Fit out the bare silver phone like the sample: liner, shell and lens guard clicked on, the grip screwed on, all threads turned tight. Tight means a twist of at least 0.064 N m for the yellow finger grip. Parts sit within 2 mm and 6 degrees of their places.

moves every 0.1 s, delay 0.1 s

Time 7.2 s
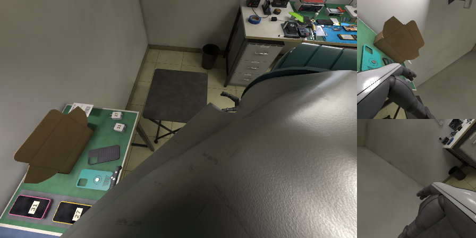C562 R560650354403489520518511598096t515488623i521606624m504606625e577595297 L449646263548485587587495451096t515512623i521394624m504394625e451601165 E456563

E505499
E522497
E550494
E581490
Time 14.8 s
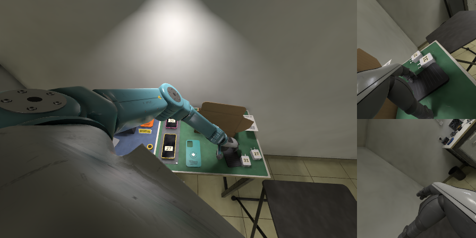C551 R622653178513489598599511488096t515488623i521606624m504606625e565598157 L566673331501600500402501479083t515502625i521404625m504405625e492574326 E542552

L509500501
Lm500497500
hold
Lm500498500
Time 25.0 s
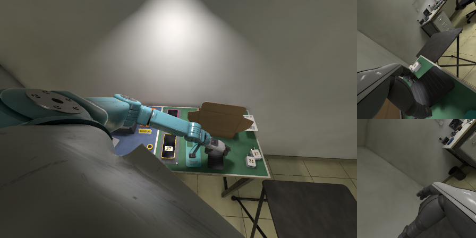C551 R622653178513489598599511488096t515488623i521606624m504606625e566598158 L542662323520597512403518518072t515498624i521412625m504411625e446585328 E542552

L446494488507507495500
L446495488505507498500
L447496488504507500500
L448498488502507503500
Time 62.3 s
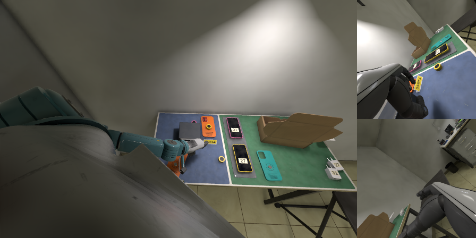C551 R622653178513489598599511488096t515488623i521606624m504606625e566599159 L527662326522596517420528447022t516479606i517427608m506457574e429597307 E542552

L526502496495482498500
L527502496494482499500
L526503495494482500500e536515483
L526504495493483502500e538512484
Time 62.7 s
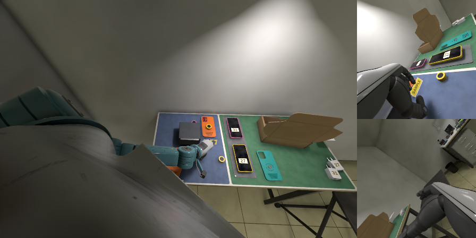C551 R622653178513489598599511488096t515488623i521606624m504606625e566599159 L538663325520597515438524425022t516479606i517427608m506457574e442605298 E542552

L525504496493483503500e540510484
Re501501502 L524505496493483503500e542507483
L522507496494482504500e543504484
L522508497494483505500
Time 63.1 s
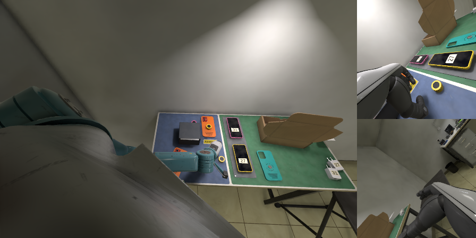C551 R622653178513489598599511488096t515488623i521606624m504606625e566599160 L548666322512599509458513410022t516479606i517427608m506457574e459608291 E542552

L520509498494483506500
L519511497494484506500
L515514497495486506500e541490495
L511515498496489505500e534489502
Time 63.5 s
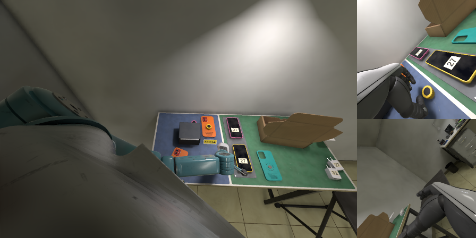C551 R622653178513489598599511488096t515488623i521606624m504606625e566599159 L555671321502600502479503402022t516479606i517427608m506457574e478605287 E542552

Re501501502 L506510499498493503500e521492504
L502504500
hold
hold
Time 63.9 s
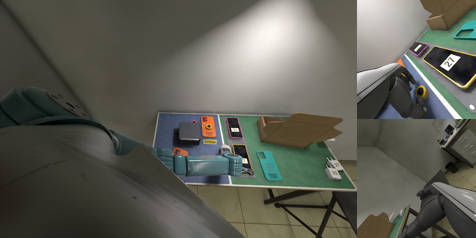C551 R622653178513489598599511488096t515488623i521606624m504606625e566599160 L557673321500600500485500401022t516479606i517427608m506457574e483603288 E542552

hold
L500506500t500504500i500497500
L500511500e504498504
Re501500501 L500513500e505497506
L500511501e504497505
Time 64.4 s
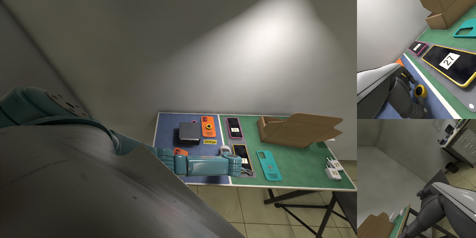C551 R622653178513489598599511488096t515488623i521606624m504606625e566599159 L557676321500600500485500401026t517482606i517425608m506457574e484602289 E542552

Re502501503 L500507501e503498502
hold
hold
hold
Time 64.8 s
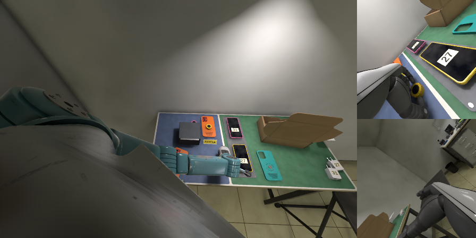C551 R622653178513489599599511488096t515488623i521606624m504606625e566599160 L557679321500600500485500401027t517482606i517424608m506457574e485602289 E542552

Lt500497500i500503500
Lt500495500i500505500
hold
Li500505500
Li501505500
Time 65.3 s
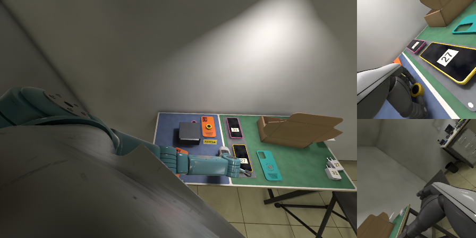C551 R622653178513489598599511488096t515488623i521606624m504606625e566599160 L557679321500600500485500401020t516478606i517430608m506457574e485602289 E542552

Lt501499500i501505500
Lt501497500i501505500
Lt500499500i500501500
Lt500497499i500503498m500500498
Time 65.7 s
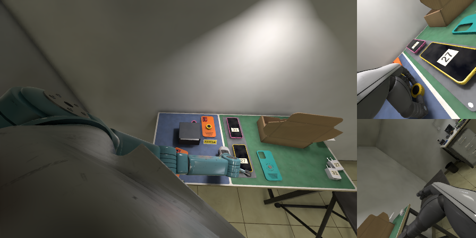C551 R622653178513489598599511488096t515488623i521606624m504606625e567599160 L557679321500600500485500401017t517477607i517433608m506457574e485602289 E542552

Lt500494498i501505497m500500497
Li501506497m500500497
Lt500493498i501508498m500500497
Lm500500497
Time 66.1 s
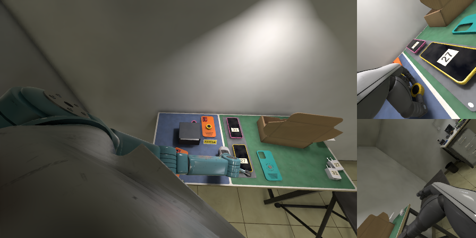C551 R622653178513489598599511488096t515488623i521606624m504606625e567599160 L557679321500600500485500401016t517475606i517433607m506456571e485602289 E542552

Li501508497m500500497
Lm500500497
hold
L500497500m500500497
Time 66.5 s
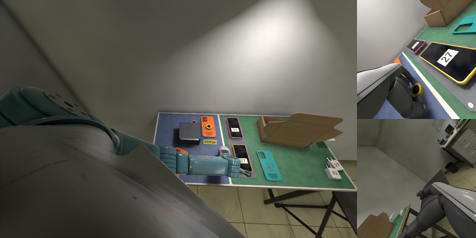C551 R622653178513489598599511488096t515488623i521606624m504606625e567599160 L557679321500600500485500401016t517475607i517433608m506456567e485602289 E542552

L499492500500499499500
L496487500501498498500m500500497e488503508
L490483499502496497500e481505509
L484481498503493495500e475508504
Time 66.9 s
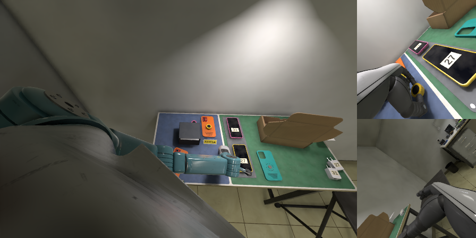C551 R622653178513489598599511488096t515488623i521606624m504606625e566599159 L555674321502600502488502401016t517475607i517433608m506456564e481603292 E542552

L477483496504489492500m500499499e469511496
Re501501503 L471487495505486490500e466511492
L467489495504485489500
L465492495503484490500
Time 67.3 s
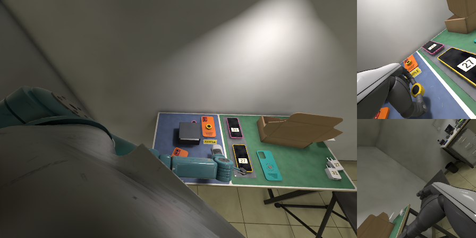C551 R622653178513489598599511488096t515488623i521606624m504606625e566599160 L544667319515598509507508401016t517475607i517433608m506455563e466607289 E542552

L463494495502484491500
L462495495501483492500
L460496495499483494500
L460498495497482496500e473501489
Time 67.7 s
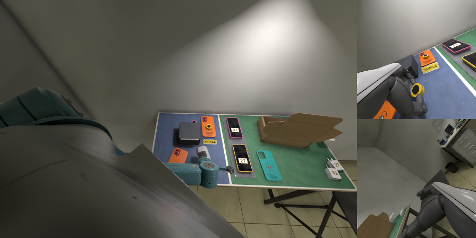C551 R622653178513489598599511488096t515488623i521606624m504606625e566599160 L526665317524596514534506406016t517475607i517433608m506455563e453609284 E542552

Re500500500 L460500495496482498500e477500490
L461501495495483501500
L463502496493483503500
L466503497492483505500
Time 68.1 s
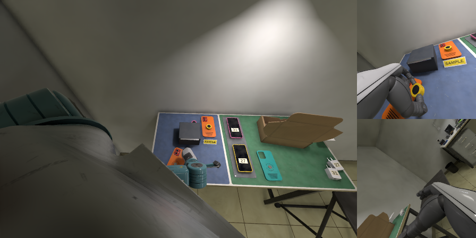C551 R622653178513489598599511488096t515488623i521606624m504606625e566599160 L512665316521597513554499416016t517475607i517433608m506455563e444609279 E542552

L469505497492484507500
L472507497492485508500
L475508498493486509500
L479509498494487509500
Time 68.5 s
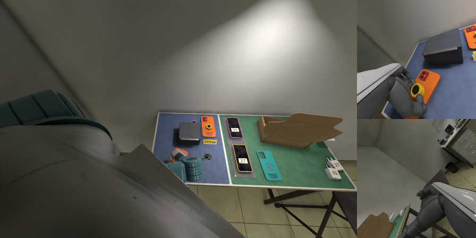C551 R622653178513489598599511488096t515488623i521606624m504606625e566599160 L499668315508600505571498430016t517475607i517433608m506455563e444609276 E542552

L486511498495489507500
L491510499496493505500
hold
hold
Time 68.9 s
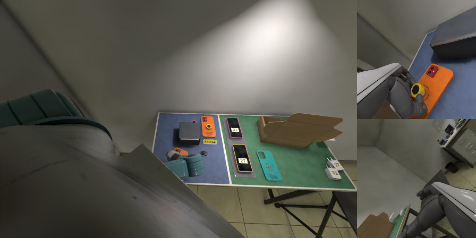C551 R622653178513489598599511488096t515488623i521606624m504606625e566599159 L495671314500600500579500438016t517475607i517433608m506455563e447609275 E542552

hold
L501504501
L501508502e502500504
L500510501e502500504
L500509501
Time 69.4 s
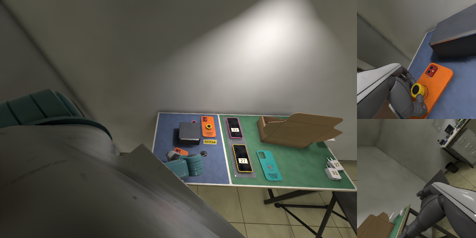C551 R622653178513489599599511488096t515488623i521606624m504606625e566599160 L495674314500600500578500438016t517475607i517433608m506455563e447610276 E542552

L500505500
hold
L500501500
hold
hold
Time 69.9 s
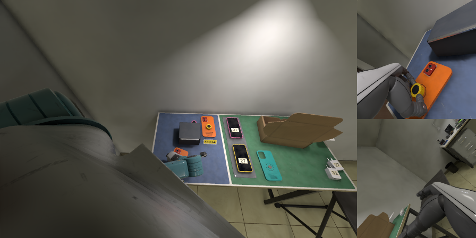C551 R622653178513489598599511488096t515488623i521606624m504606625e566599160 L495675314500600500578500438016t517475607i517433608m506455563e448610276 E542552

L500502500500507500500
L500503500500516500500
L500504500500527500500
L500503500500534500500
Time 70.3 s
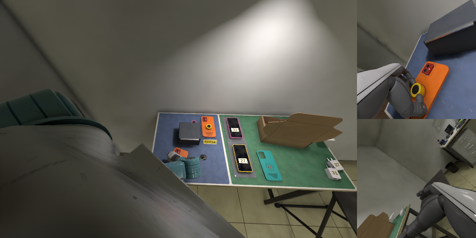C551 R622653178513489598599511488096t515488623i521606624m504606625e566599160 L495675315500600500564500423016t517475606i517433608m506455563e442609278 E542552

L500503500500538500500e467491520
L500503500500539500500
L500503500500539500500
L499503500500538501500
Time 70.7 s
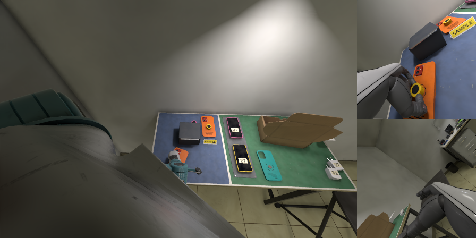C551 R622653178513488598599511488096t515488623i521606624m504606625e566599159 L495675315501600500515500401016t517475606i517433608m506455563e429604287 E542552

L499503499500538501500e474481530
L499503499500539500500
L499503499499539500500
L499503499499539500500
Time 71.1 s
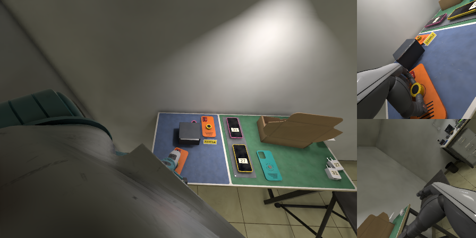C551 R622653178513489598599511488096t515488623i521606624m504606625e566599159 L495675315500600500456500410016t517475606i517433607m506455563e419596299 E542552

L499503499500539500500
L499503499500538500500
L499503499500538501500e497477531
L499503499500539501500
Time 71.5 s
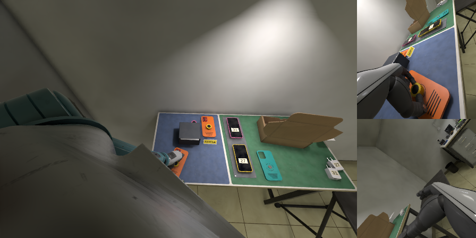C551 R622653178513489598599511488096t515488623i521606624m504606625e566599160 L495675315500600501419501441016t517475606i517433608m506455563e416586311 E542552

L499503499499539500500
L499503499499539500500
L499503499500539500500
L499503499500538500500
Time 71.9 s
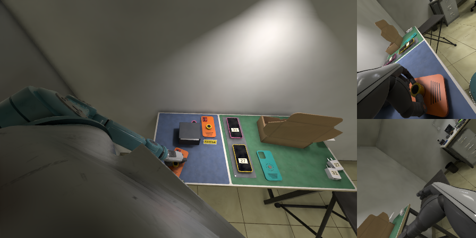C551 R622653178513489598599511488096t515488623i521606624m504606625e567599160 L495676314501600500400501492016t517475606i517433607m506455563e420578324 E542552

L499503499500537500500
L499503500500536501500
L499503500500536501500
L498503500500537501500
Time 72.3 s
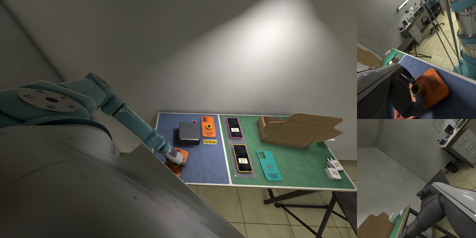C551 R622653178513489598599511488096t515488623i521606624m504606625e567599160 L496676314501600500409501542016t517475606i517433607m506455563e437568338 E542552

L498503501500538501500
L498503501500539501500
L498503502500539501500e545494504
L498503502501539501500e535499500
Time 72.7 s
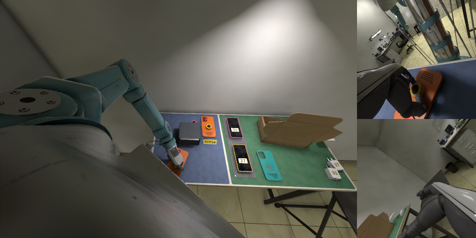C551 R622654178513489598599511488096t515488623i521606624m504606625e566599160 L495676314501600500444501583016t517475606i517433607m506455563e457563343 E542552

Re500500500 L498503502501539501500e529503497
L498503501500538500500e525505495
Re502501505 L499503501500538500500e522508493
L499503501501539501500e519509492
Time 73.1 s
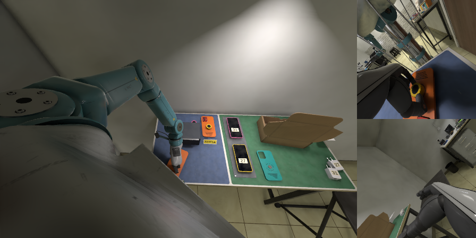C551 R622653178513489599599511488096t515488623i521606624m504606625e566599159 L495676314501600499496501600016t517475606i517433607m506455563e468564342 E542552

L499503501501539501500e518511491
L499503501500539500500e516511491
Re502500502 L499503501500538500500e514512490
L499503501501538500500e512513490
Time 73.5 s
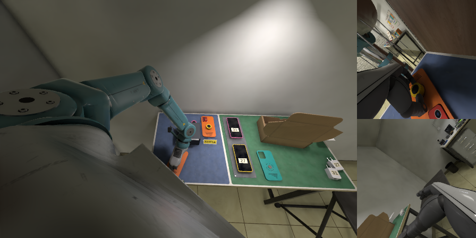C551 R622653178513489598599511488096t515488623i521606624m504606625e566599159 L495676314500600500548500588016t517475606i517433607m506455563e474568338 E542552

L499503501501539500500e510513490
L500503501500539500500e509513490
Re501501502 L500503501500539500500e509512490
L500503501501538500500e509509491
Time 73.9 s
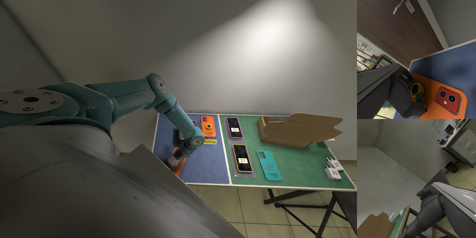C551 R622653178513489599599511488096t515488623i521606624m504606625e566599159 L495676314500600500587500550016t517475606i517433607m506455563e478572335 E542552

Re501501503 L500503501501539500500e507509491
L500503501500539500500
L500503500500539500500e506507493
Re500500500 L500503500500538500500e502508494
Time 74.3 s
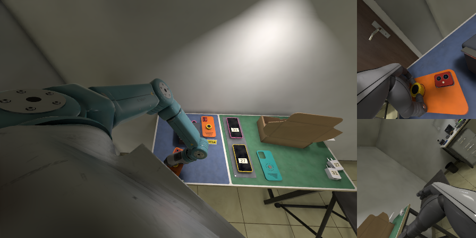C551 R622653178513489598599511488096t515488623i521606624m504606625e566599159 L495676314500600500600500497016t517475606i517433607m506455563e481574332 E542552

L500503500500538500500e498509494
L500503500500539500500e495510495
L500503500500539500500e490511496
L501503500500538500500
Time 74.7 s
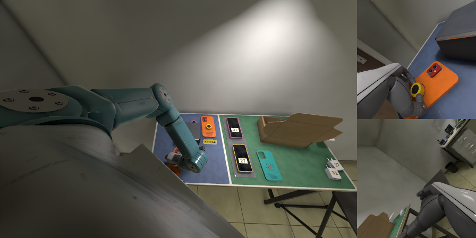C551 R622653178513489598599511488096t515488623i521606624m504606625e566599159 L495676314500600500584500446016t518475606i517433607m506455563e478578331 E542552

L501503500500533500500
L501502500500525500500
L501502499500515500500t498494498
hold
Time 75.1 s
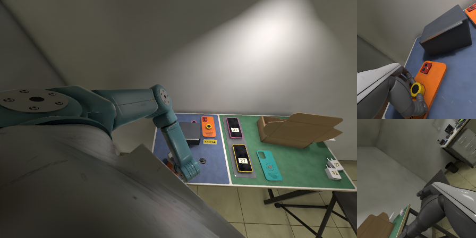C551 R622653178513489598599511488096t515488623i521606624m504606625e566599159 L495676314500600501560501420016t519475606i517433608m506455563e479577330 E542552

hold
L500500500500500500500
hold
hold
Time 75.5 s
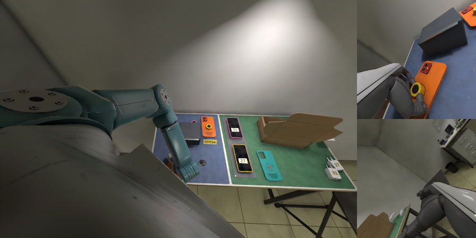C551 R622653178513489598599511488096t515488623i521606624m504606625e566599159 L495676314500600501559501419016t518474606i517433608m506455563e479577330 E542552

hold
Lt498495498
Lt499498499i501504499
L500501500499501500500t500501500i500500501e495502500
Re501501502 Li500499500e494503500
Lt500502500i500498500
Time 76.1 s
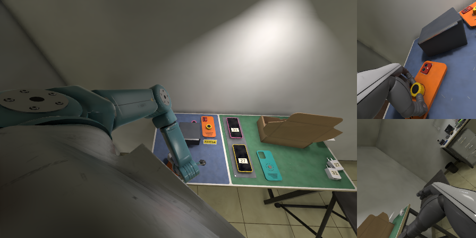C551 R622653178513489598599511488096t515488623i521606624m504606625e567599160 L495676314500600500559500419017t518475606i517432608m506455563e478578330 E542552

Lt500503500i500498499
Lt499504500i499497499
Lt498506500i499493499m500501505
Li499494500m500500506
